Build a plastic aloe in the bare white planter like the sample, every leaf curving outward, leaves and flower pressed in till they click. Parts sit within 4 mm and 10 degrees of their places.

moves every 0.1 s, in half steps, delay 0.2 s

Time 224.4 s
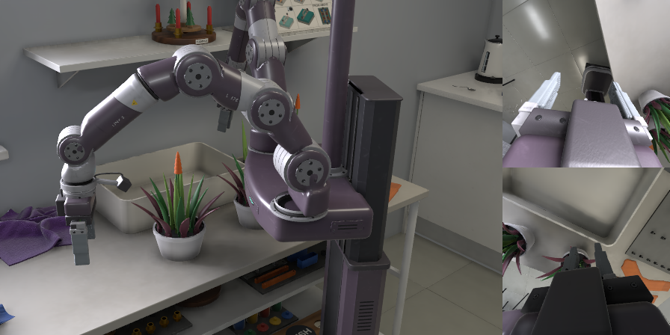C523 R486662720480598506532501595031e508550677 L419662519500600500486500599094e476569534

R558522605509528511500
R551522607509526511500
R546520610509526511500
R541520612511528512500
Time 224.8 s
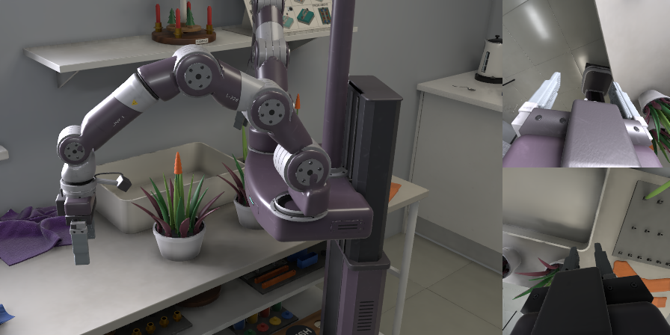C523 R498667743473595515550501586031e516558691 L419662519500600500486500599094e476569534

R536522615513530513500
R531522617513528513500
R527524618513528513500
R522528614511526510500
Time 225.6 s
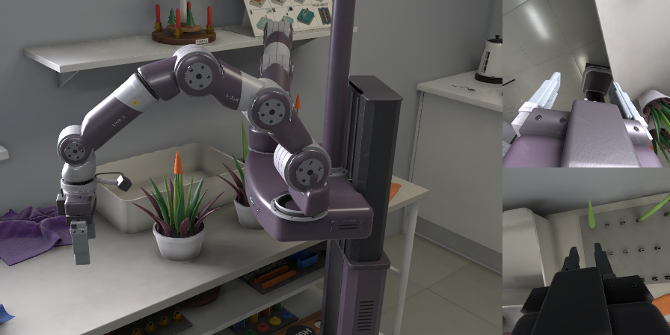C523 R509679791468587537577501564031e523588714 L419662519500600500486500599094e476569534

R490510511
R495504503
hold
hold
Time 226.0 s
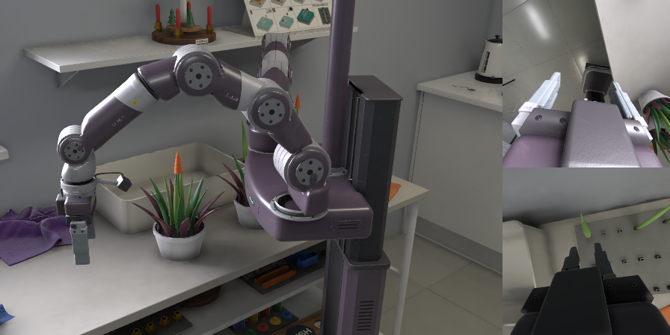C523 R507682795468587538577500563031e522593717 L419662519500600500486500599094e476569534

hold
R498506506
R494516513
R484532524500502500500
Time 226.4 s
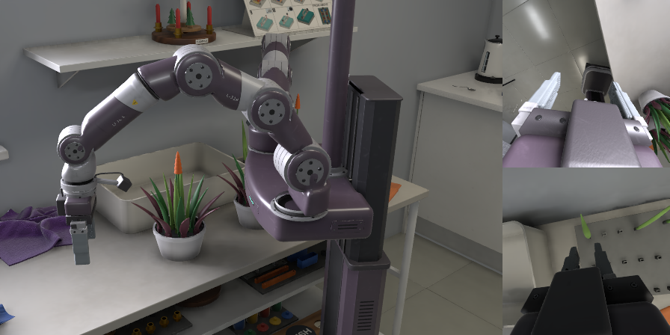C523 R506683796468587539577500563031e522594717 L419662519500600500486500599094e476569534

R476542536
R470546541
R469540536
R480528523
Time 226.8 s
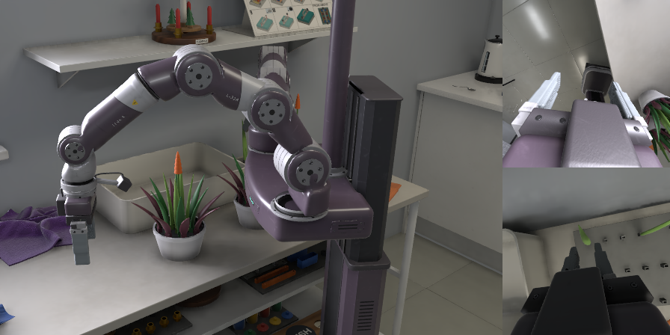C523 R501692804469587538578501563031e519609721 L419662519500600500486500599094e476569534

R490514511
R496502505
hold
hold
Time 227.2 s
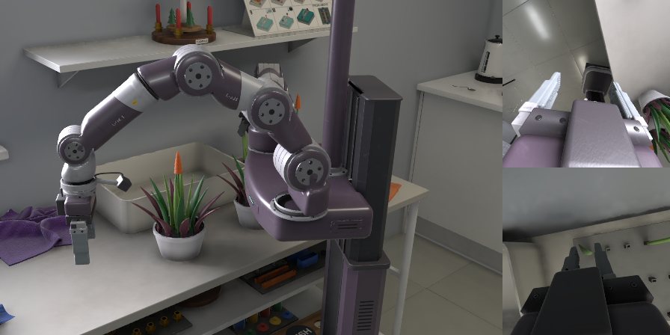C523 R498696808469587539578500563031e517619722 L419662519500600500486500599094e476569534

R501500498500500500468
hold
hold
hold
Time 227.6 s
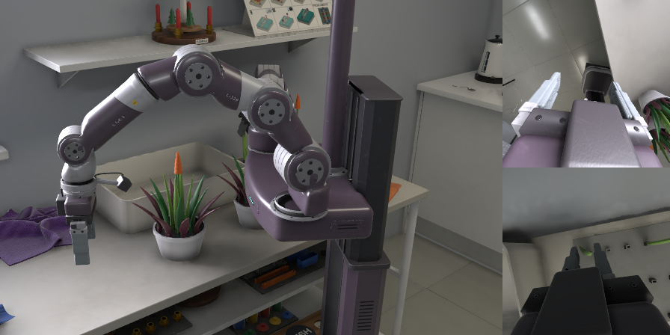C523 R498696808469587539578500563013e517620722 L419662519500600500486500599094e476569534

R501496496502500501500
R503492497503500503500
R504488495503500503500
R503482497
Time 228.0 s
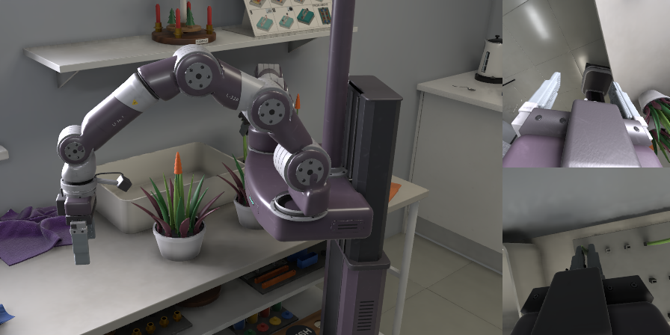C523 R498696807468586540578500563009e517618722 L419662519500600500486500599094e476569534

R503476497
R503466499
R501462498
R501470496
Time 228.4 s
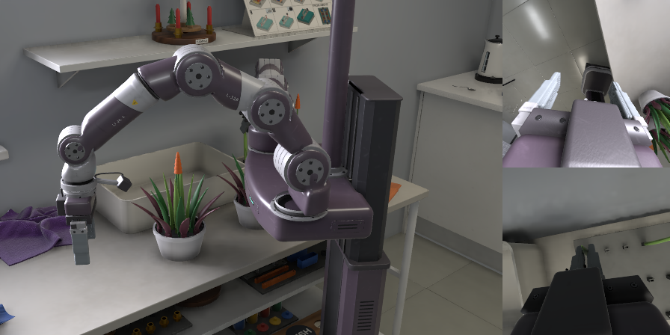C523 R499691807468586540578500563009e517613721 L419662519500600500486500599094e476569534

R501480496
hold
R501494498
hold
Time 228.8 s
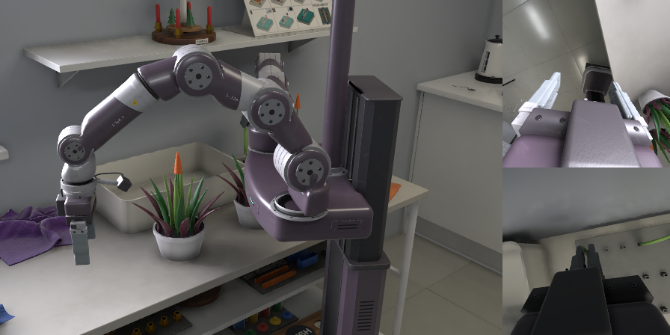C523 R498687807468586540578500563009e517610721 L419662519500600500486500599094e476569534

hold
hold
hold
hold
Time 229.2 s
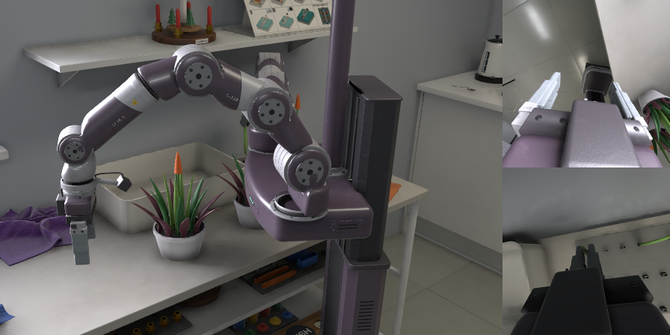C523 R498687807468586540578500563009e517610721 L419662519500600500486500599094e476569534

R501498496
hold
hold
R504486495
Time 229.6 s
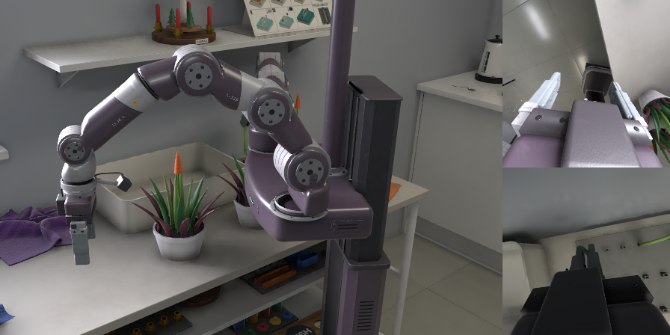C523 R498687807468586540578500563009e517609721 L419662519500600500486500599094e476569534

R509474486498500499500
R524472464492504499500
R543478438484508497500
R568488426485508487500
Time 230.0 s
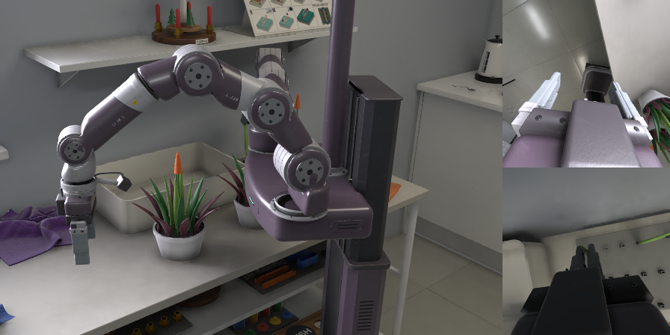C523 R500684805468586539578501562009e518606720 L419662519500600500486500599094e476569534

R592496423489504475500
R607498430492496466500
R614498440497490459500
R615494445501486458500
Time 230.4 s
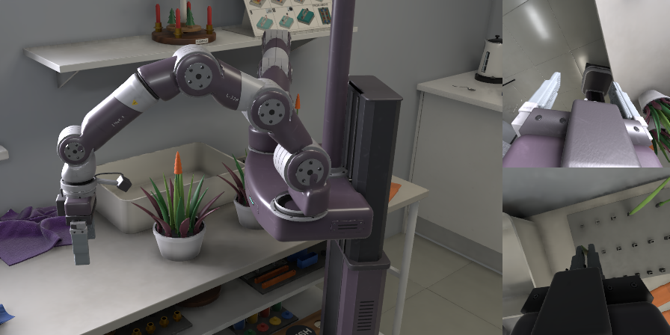C523 R519682788484593533580493560009e524587714 L419662519500600500486500599094e476569534

R613486444506488462500
R610478439512506477500
R603472435518526491500
R596464432521534499500
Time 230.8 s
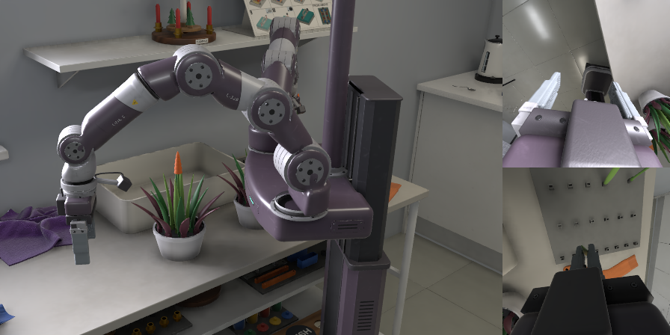C523 R540680777504593535572473564009e528580709 L419662519500600500486500599094e476569534

R588460430523534499500
R571456431524528497500
R549450432521522499500
R519444441521516499500
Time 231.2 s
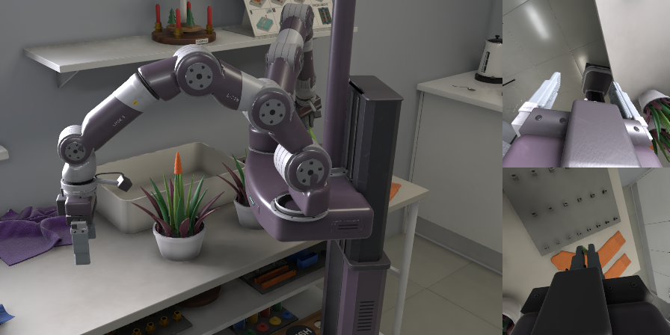C523 R560671761517585550584461537009e537566695 L419662519500600500486500599094e476569534

R491438455526510498500
R462430473528502497500
R444424486532500498500
R455430490532514506500
